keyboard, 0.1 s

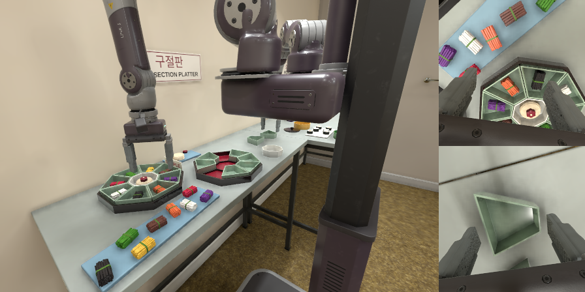R 308 316 1203, 0 100 1, 73 1 -68, 91. L -196 222 499, 0 100 0, -100 0 -8, 91. Base. Camera 372, -1 33 94, 100 4 0

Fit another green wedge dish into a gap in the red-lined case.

R> f6
